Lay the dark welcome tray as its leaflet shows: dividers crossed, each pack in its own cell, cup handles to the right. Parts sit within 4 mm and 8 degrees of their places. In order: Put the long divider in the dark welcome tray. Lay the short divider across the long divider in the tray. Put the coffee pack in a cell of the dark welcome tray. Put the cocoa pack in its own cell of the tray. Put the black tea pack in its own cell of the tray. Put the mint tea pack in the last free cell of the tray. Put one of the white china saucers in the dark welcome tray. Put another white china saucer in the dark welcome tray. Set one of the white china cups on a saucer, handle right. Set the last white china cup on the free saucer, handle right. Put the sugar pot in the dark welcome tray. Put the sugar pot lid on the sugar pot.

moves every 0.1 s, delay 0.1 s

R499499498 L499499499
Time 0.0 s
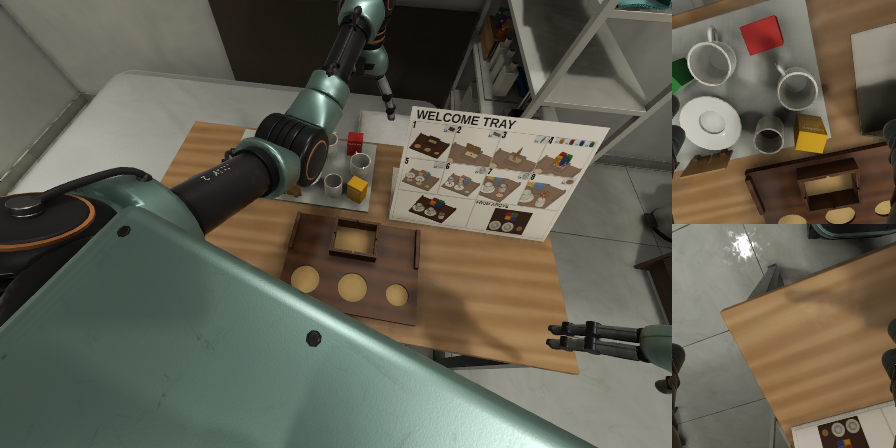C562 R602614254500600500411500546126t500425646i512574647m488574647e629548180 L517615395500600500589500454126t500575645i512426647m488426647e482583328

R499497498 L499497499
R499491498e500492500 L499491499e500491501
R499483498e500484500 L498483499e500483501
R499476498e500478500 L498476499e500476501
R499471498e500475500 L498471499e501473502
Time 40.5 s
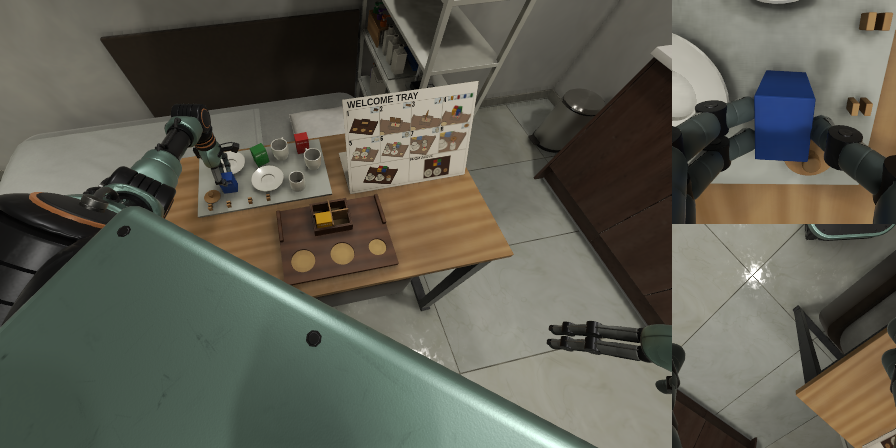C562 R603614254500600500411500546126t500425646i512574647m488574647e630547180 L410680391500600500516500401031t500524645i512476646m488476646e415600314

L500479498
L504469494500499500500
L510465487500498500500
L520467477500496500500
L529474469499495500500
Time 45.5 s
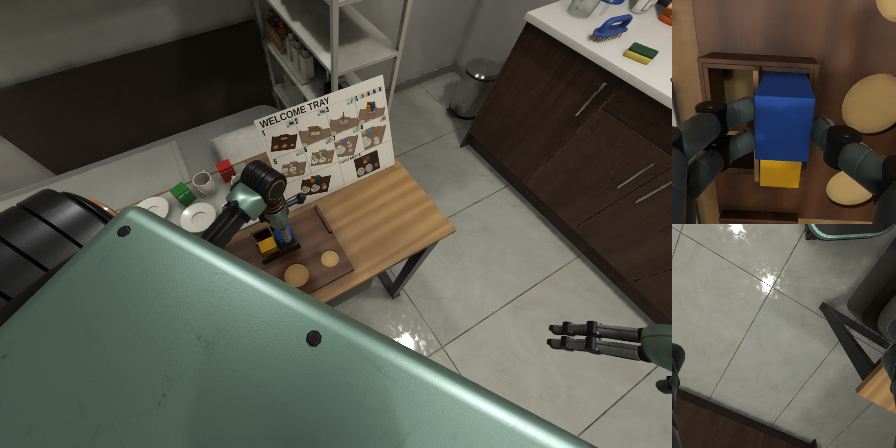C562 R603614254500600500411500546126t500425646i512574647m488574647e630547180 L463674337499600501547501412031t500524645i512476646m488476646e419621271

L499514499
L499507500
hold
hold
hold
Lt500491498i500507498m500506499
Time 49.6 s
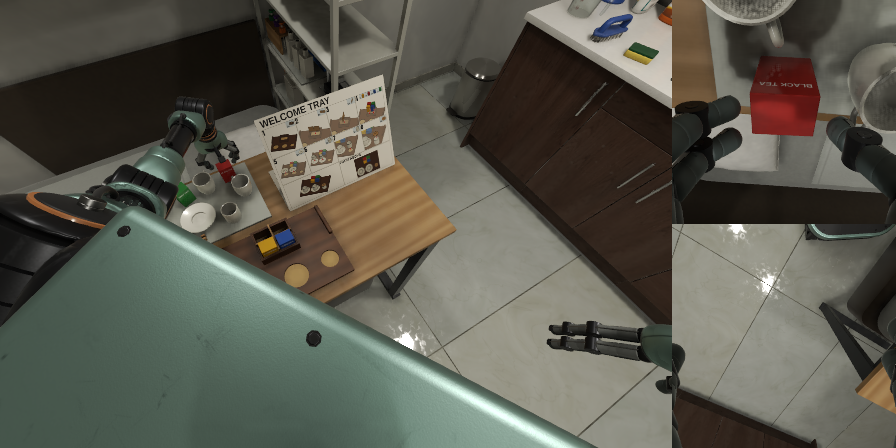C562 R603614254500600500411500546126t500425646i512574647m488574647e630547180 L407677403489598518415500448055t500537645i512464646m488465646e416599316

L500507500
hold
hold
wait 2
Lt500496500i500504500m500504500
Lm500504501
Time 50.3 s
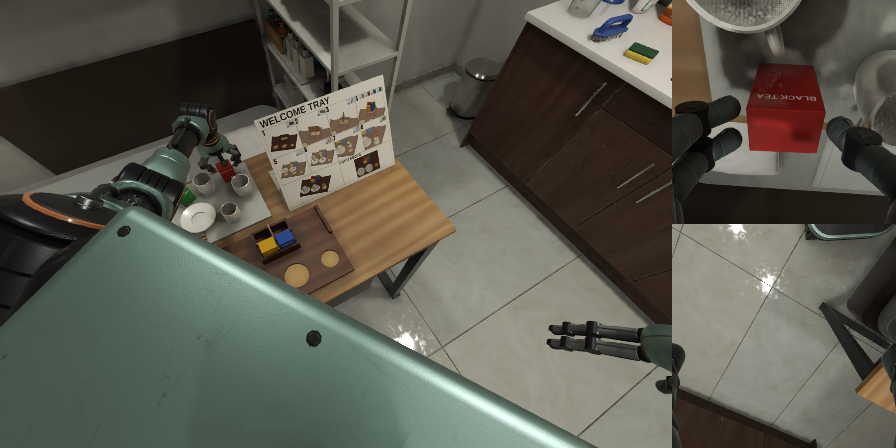C562 R603614254500600500411500546126t500425646i512574647m488574647e630547180 L407680403489598518415500448055t500537645i512465646m488465646e419600317

Lt500495500i500504500m500504500
Lt500496500i500504500m500504500
Lt500496500i500504500m500505500
Lt500496500i500504500
Lt500501500i500504500m500501500
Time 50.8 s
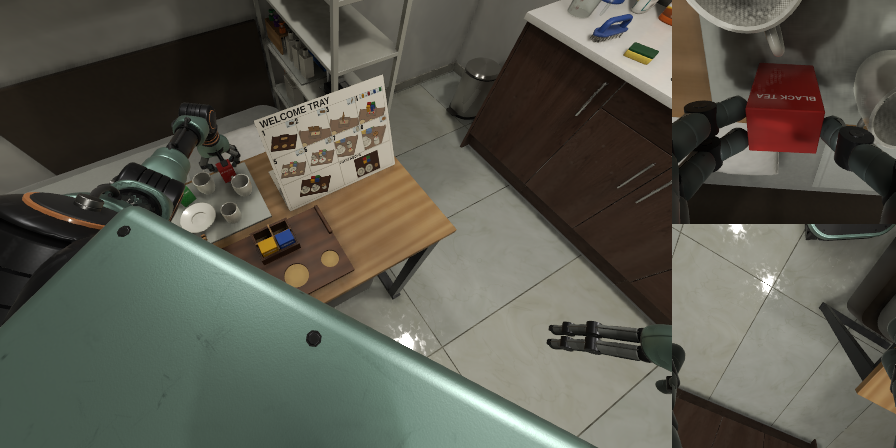C562 R603614254500600500411500546126t500425646i512574647m488574647e630547180 L407680403489598518415500448045t500531645i512470646m488470646e419600317

Lt500497500i500501500m500502500
Lt500492498i500505499m500505499
Lt500486497i500508499m500509498
L500497499i500509498m500510498
L500489499t500487497i500510498m500511498
L500479498t500487497i500511498
L501468495
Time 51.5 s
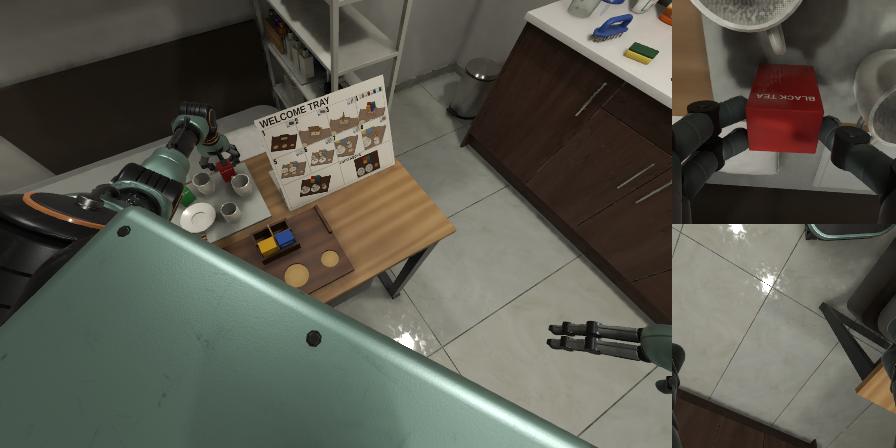C562 R603614254500600500411500546126t500425646i512574647m488574647e630547180 L407679403489598518415500448041t500529645i512471646m488471647e418600316

L504462490
L511463479500501500500
L519470467
L525482458500501500500
L528491454
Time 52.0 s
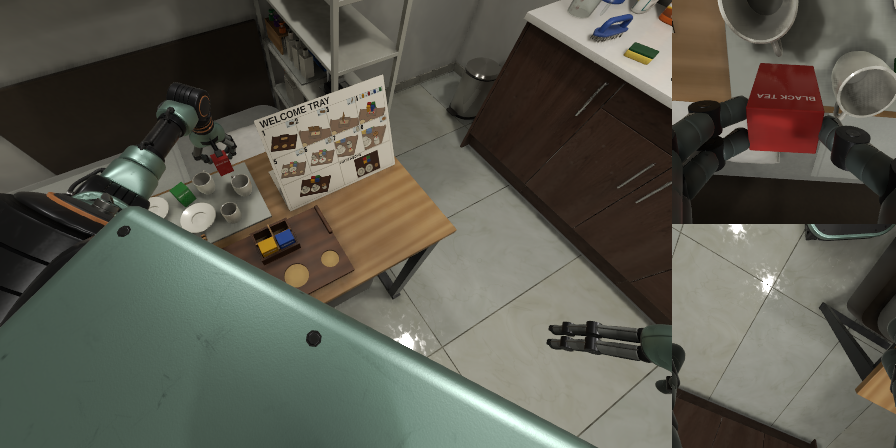C562 R603614254500600500411500546126t500425646i512574647m488574647e630547180 L412662396489598518414500449040t500529645i512472647m488472647e404598307

L530497451499501499500
L529499452499502499500
L529500452
L529500452
L528499453499501499500
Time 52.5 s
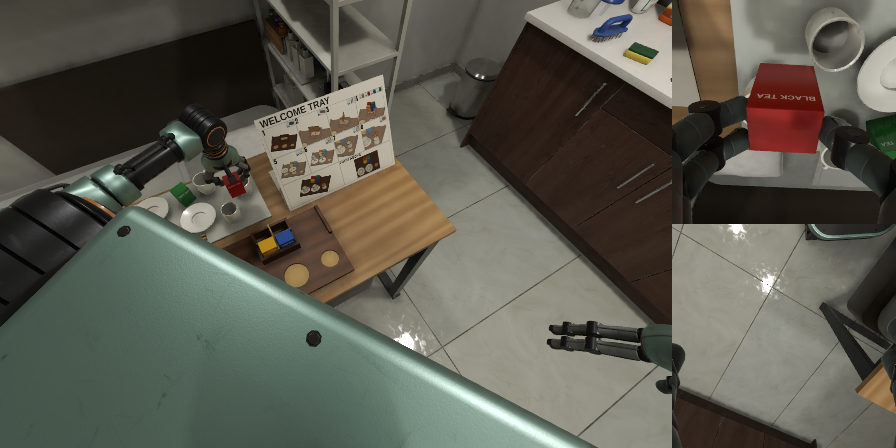C562 R603614254500600500411500546126t500425646i512574647m488574647e630547180 L427660372489598519413499451040t500529645i512472647m488472647e391593294

L529499452
L529500453
L528500453500501500500
L523501461
L517502472
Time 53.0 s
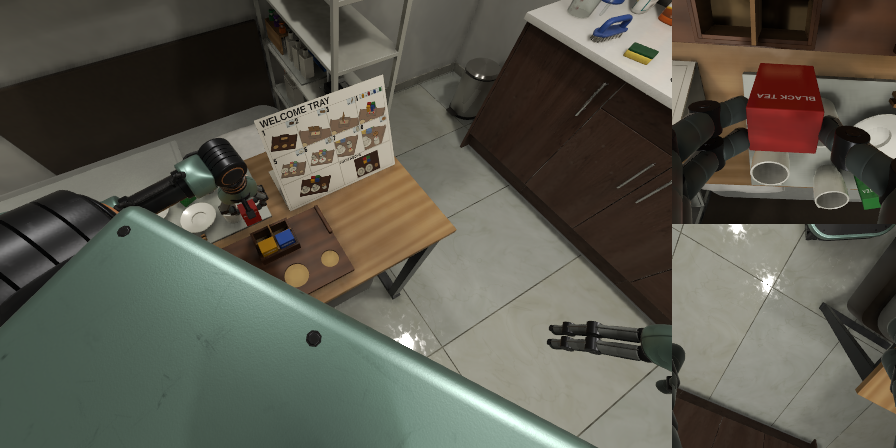C562 R603614254500600500411500546126t500425646i512574647m488574647e630547180 L442660348490598519412500452040t500529645i512472647m488472647e389597283

L510503484
hold
L499500499499500499500
hold
hold
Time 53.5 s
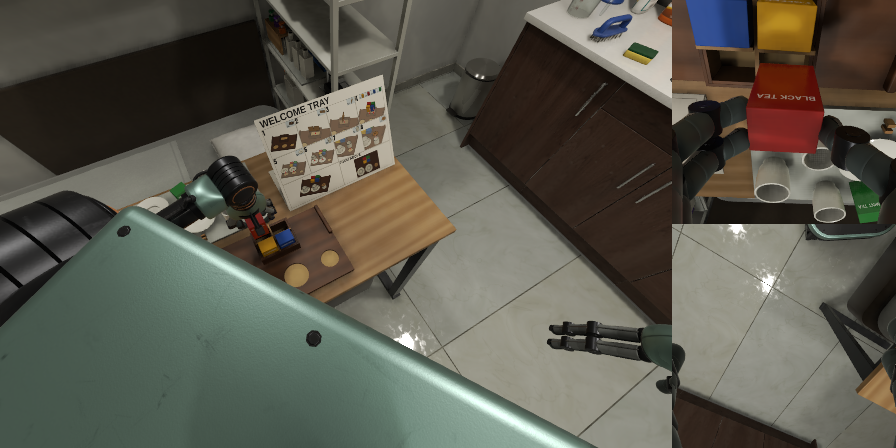C562 R603614254500600500411500546126t500425646i512574647m488574647e630547180 L446661340490598518412500452040t500529645i512472647m488472647e393603276

hold
hold
L500509499
L500518500500501499500
L500523500
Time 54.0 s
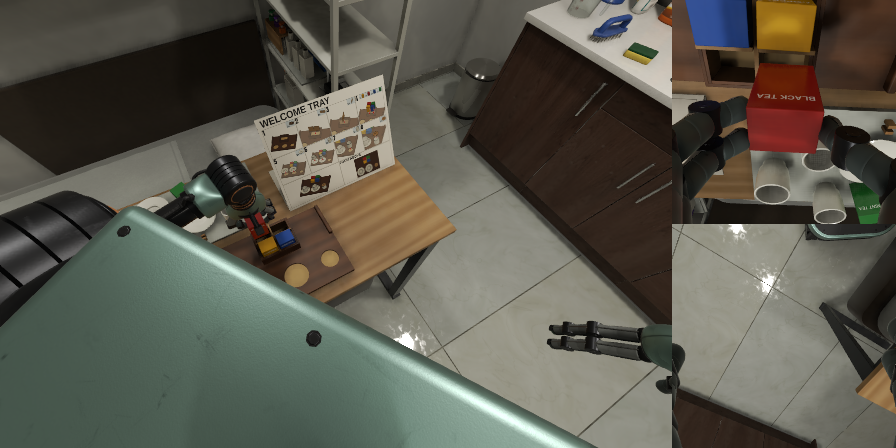C562 R603614254500600500411500546126t500425646i512574647m488574647e630547180 L446661340490598518412500453040t500529645i512472647m488472647e394604276

L499523500
L500525499
L500524499
L500520498
L499513499
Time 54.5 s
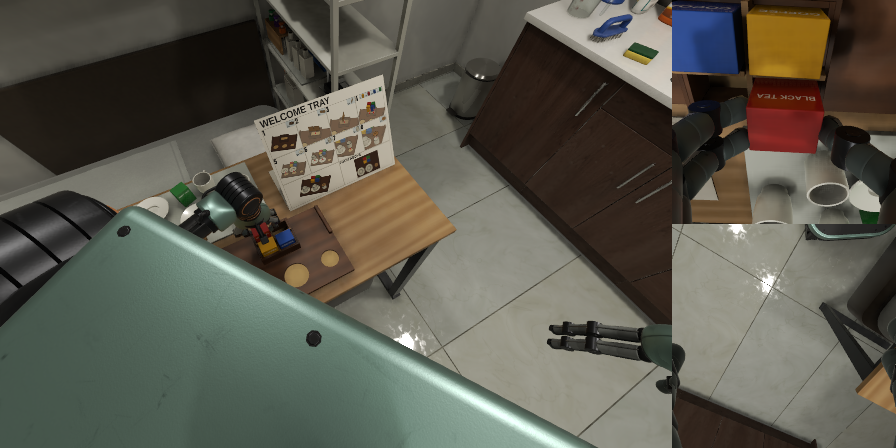C562 R603614254500600500411500546126t500425646i512574647m488574647e630547180 L446674341491598518412501453040t500529645i512472647m488472647e402611269

L499506499
hold
hold
Lt500490497i500508498m500508498
Lt500497499i500503499m500503499
Lt500501500i500499500m500499500
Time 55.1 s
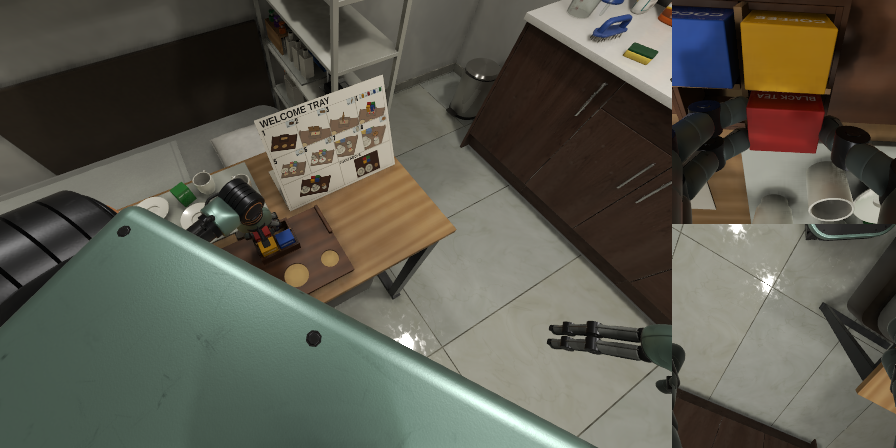C562 R603614254500600500411500546126t500425646i512574647m488574647e630547180 L446679341492598518412501453040t500529645i512472646m488472647e403613267

Lt500502500i500498500m500498500
Lt500503500i500496500m500496500
L499499500t500504500i500495500m500495500
L499491500t500504500i500494501m500495500
L497483501500502500500i500495501
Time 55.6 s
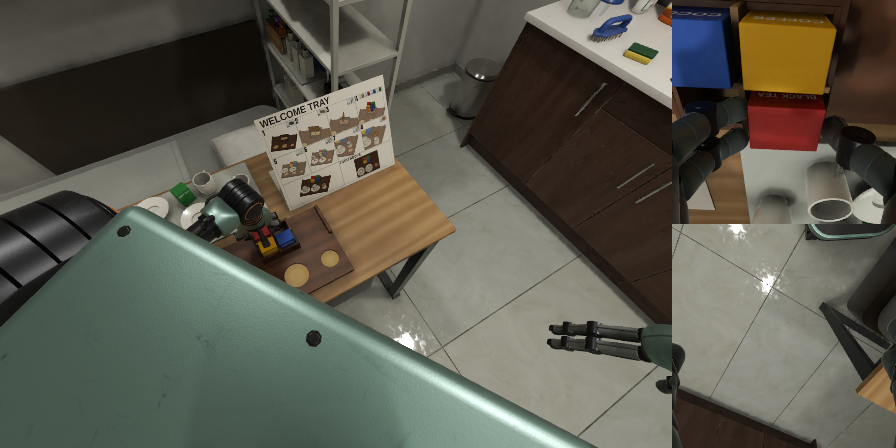C562 R603614254500600500411500546126t500425646i512574647m488574647e630547180 L446679341491598518412501453046t500533645i512470646m488469647e403613267

L485484507499507499500i500498500
L471492514498513499500
L462497519497517499500
L460499521497518499500
L459499522497519499500
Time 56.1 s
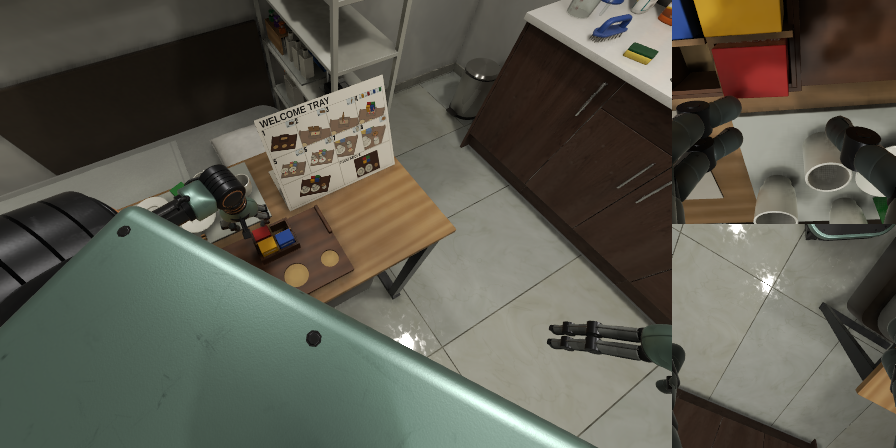C562 R603614254500600500411500546126t500425646i512574647m488574647e630547180 L437674346495598517405500468054t500536645i512465646m488465647e388597278

L460499522497519499500
L461498521497519500500
L460498521497519500500
L460499520497519500500
L459499521497520500500
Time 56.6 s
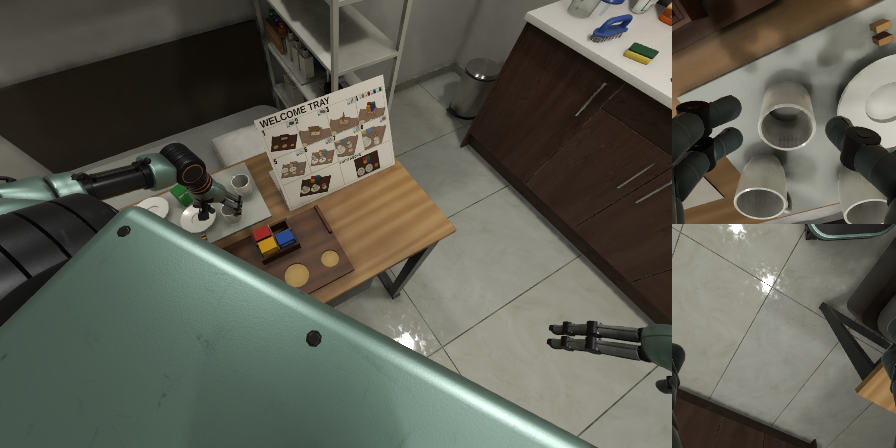C562 R603614254500600500411500546126t500425646i512574647m488574647e630547180 L416673357500599512400500501054t500536645i512465646m488465647e380576291

L461499521497519501500
L460499522497520501500
L460499521498519502500
L460499521498520502500
L461499521498520502500
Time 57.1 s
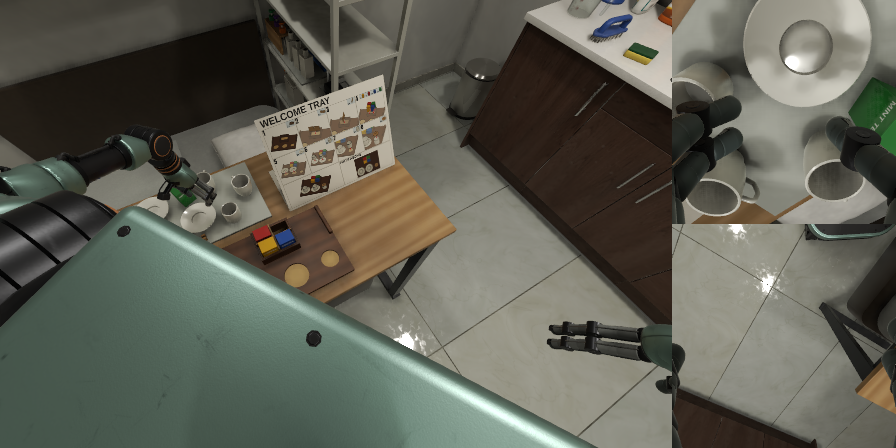C562 R603614254500600500411500546126t500425646i512574647m488574647e630547180 L398673368503600506405501532054t500536645i512465646m488465647e383579295

L461500521497519502500
L465501518498517503500
L474501514499514503500
L484500508499508502500
hold
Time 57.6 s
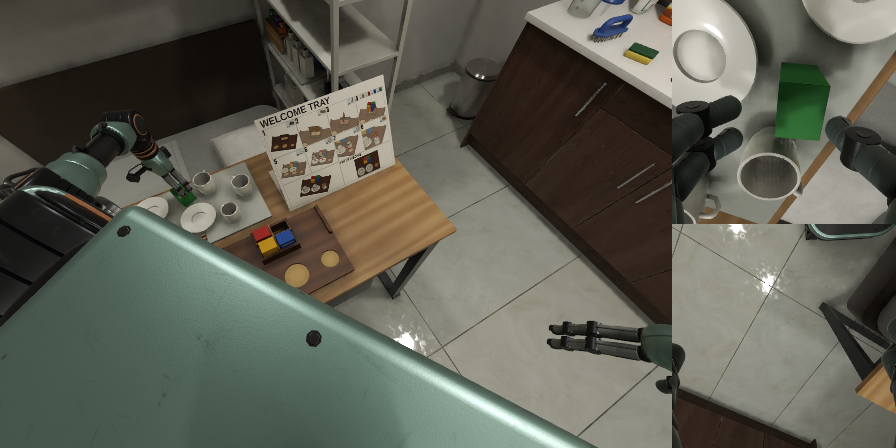C562 R603614254500600500411500546126t500425646i512574647m488574647e630547180 L378674378501600501421501562054t500536645i512465646m488465647e394588305

hold
L500499498501500501500
hold
hold
L500507500t500496500i500504500m500504500
